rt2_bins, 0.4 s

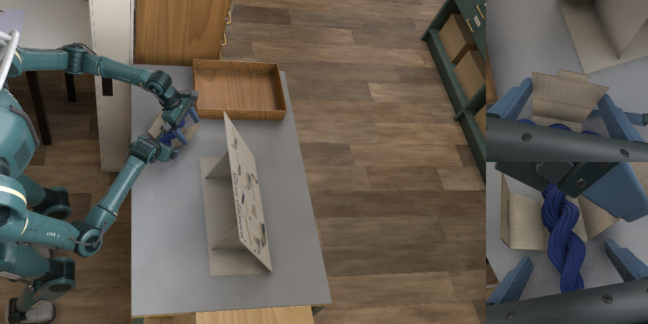R 526 112 22, 40 54 -74, 81 -58 1, 99. L 621 129 75, 49 -36 -80, -59 -81 0, 89. Base. Camera 291 -816 1448, 29 48 -83, 95 -24 19

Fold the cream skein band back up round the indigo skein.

0 127 131 125 163 102 126 11 128 128 128 128 128 128 51 128 128 128
